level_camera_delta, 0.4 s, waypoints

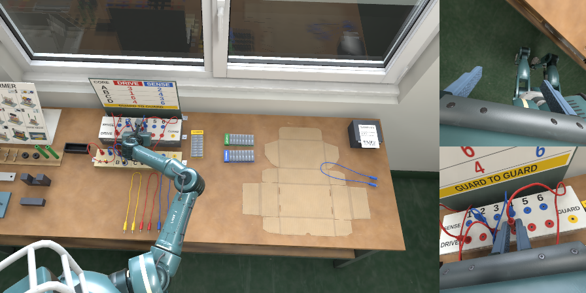R -317 1317 730, 3 67 74, 100 1 -4, 13. L -709 1080 109, 0 100 0, 94 0 34, 110. Base. Camera 2196, 1 89 45, 100 -1 0

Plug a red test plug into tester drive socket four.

R498516499500500500487 B500500500
